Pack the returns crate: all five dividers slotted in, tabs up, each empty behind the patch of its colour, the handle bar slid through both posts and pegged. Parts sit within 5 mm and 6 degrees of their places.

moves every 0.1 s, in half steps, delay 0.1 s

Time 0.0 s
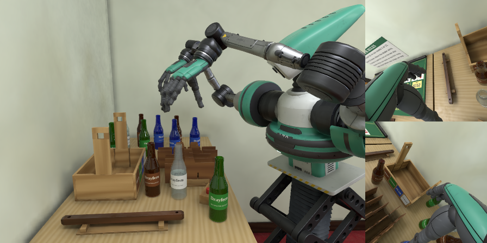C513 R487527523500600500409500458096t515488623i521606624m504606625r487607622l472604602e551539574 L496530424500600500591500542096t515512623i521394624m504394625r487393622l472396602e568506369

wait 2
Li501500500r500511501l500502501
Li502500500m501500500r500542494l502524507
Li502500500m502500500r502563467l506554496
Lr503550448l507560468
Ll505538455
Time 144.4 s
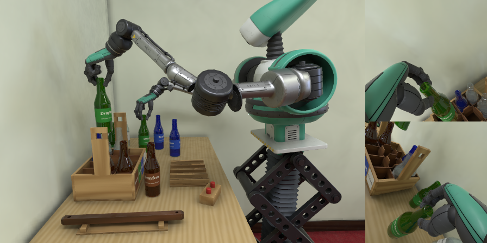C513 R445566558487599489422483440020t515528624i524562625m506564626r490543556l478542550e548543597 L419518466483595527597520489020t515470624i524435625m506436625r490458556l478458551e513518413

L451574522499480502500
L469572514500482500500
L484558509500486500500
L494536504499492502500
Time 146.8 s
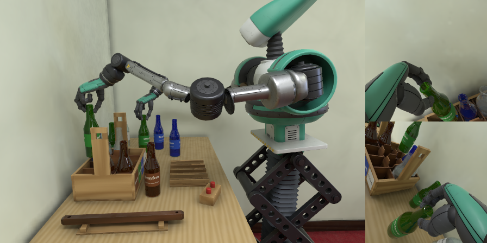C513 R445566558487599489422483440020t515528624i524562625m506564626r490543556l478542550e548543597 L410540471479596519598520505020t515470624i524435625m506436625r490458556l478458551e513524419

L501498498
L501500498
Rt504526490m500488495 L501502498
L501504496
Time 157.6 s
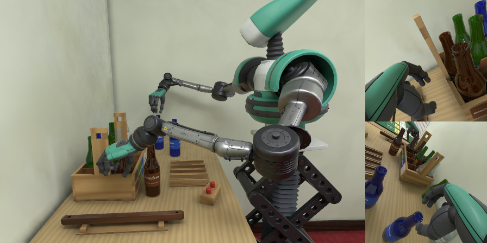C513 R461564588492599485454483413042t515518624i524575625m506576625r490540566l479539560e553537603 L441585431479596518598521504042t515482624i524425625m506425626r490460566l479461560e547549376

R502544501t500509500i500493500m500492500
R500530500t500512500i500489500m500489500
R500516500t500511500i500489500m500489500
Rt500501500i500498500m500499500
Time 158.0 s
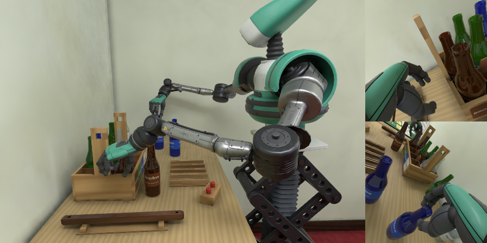C513 R461572588492599485453483413023t515528625i524566625m506566625r490540566l479539560e554539602 L441585431479596518598521504042t515482624i524425625m506425626r490460566l479461560e547549376

Rt501505498i499499499m500499499r500500499l500500499
Rt502516495i499495498m499495497r500500497l500500497
R500498500t503523492i498490497m499490496
R501494498r500500497l501500497
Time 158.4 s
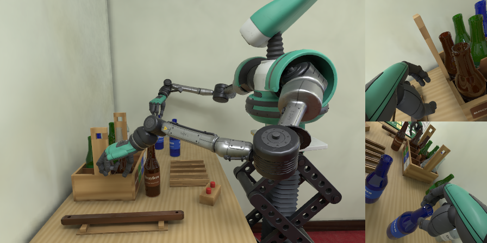C513 R461572588492599485453483413021t515530624i524567625m506566624r490540564l479539558e554539602 L441585431479596518598521504042t515482624i524425625m506425626r490460566l479461560e547549376

R501490498t502521493i498487497m500488496r500500497l501501498
R500484496l501501498
R497474486500504500500r500500497l500500498
R494466470500506500500t501522492i499488496l500500498
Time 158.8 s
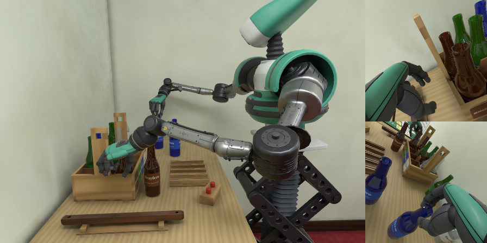C513 R461569587492599485452483414020t516530624i523566625m506565625r490540560l479540554e554538603 L441585431479596518598521504042t515482624i524425625m506425626r490460566l479461560e547549376

R488458446500508500500r500501497l500500498
R485454426500510500500e496492500
R482452412500510500500l500501498e487494495
R480452405499508502500r499501498e476498489
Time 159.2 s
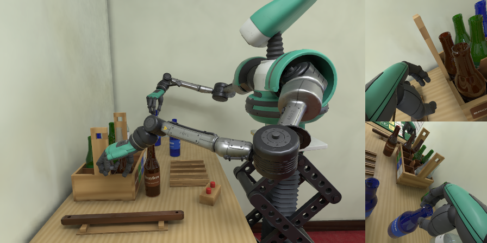C513 R459561575492599486448484416020t515530624i524565625m506565625r490541558l479540553e553537603 L441585431479596518598521504042t515482624i524425625m506425626r490460566l479461560e547549376

R480454400499508502500
R480456400500508500500
R480456400500510500500
R481456399500510500500
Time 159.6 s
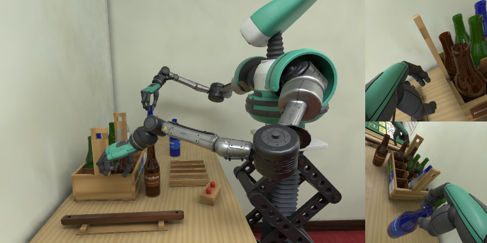C513 R454551551491599487442484420020t515530624i524565625m506565625r490542556l478541551e544538598 L441585431479596518598521504042t515482624i524425625m506425626r490460566l479461560e547549377

R482458399499510502500
R483460397499510502500
R483462397500510500500
R481462399500510500500
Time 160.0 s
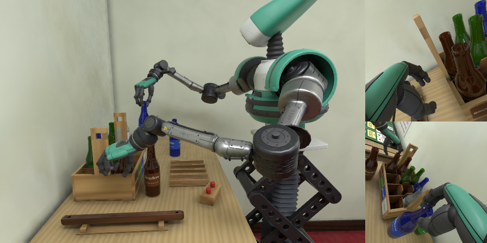C513 R450542529490599488436485425020t515530624i524565625m506565625r490542556l478541551e533537589 L441585431479596518598521504042t515482624i524425625m506425626r490460566l479461560e547549377

R481464399500510500500
R479466398500510500500
R472468400499512502500
R464472403499512502500
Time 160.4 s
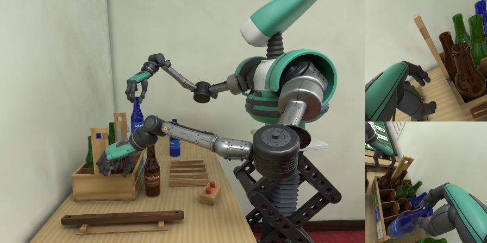C513 R445535507490599489430485430020t515530624i524565625m506565625r490542556l478541551e521534575 L441585431479596518598521504042t515482624i524425625m506425626r490460566l479461560e547549377

R451480415500512500500
R439490430502512501500
R437504451502512501500
R446512469499510502500
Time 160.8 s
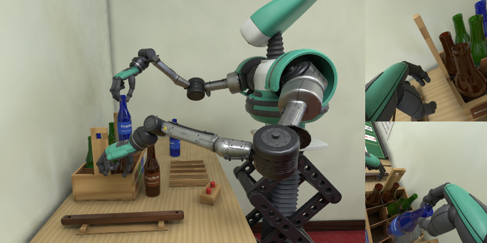C513 R434533492490599491425486435020t515530624i524565625m506565625r490542556l478541551e514529562 L441585431479596518598521504042t515482624i524425625m506425626r490460566l479461560e547549377

R461514485499506502500
R478510496499504502500
R491510501
R497510501
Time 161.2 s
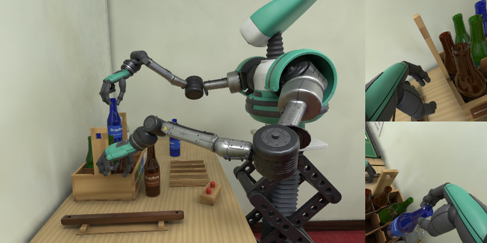C513 R427536489489599491422486439020t515530624i524565625m506565625r490542556l478541551e511527554 L441585431479596518598521504042t515482624i524425625m506425626r490460566l479461560e547549377

R499510502
R501508503
R502504501
hold
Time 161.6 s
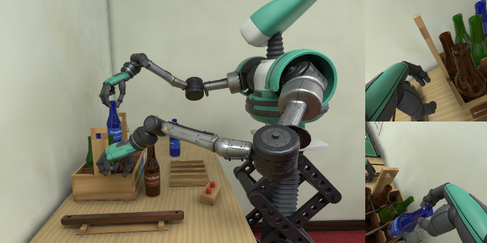C513 R427538489489599491422486439020t515530624i524565625m506565625r490542556l478541551e511528555 L441585431479596518598521504042t515482624i524425625m506425626r490460566l479461560e547549377

hold
R502502501
R502508501
R502514501
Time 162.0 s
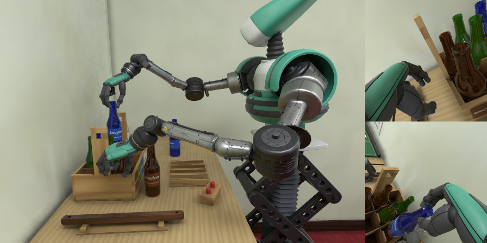C513 R427539489489599491422486439020t515530624i524565625m506565625r490542556l478541551e511528555 L441585431479596518598521504042t515482624i524425625m506425626r490460566l479461560e547549377

R502518501e503506510
R502524501
R501532503
R500548500
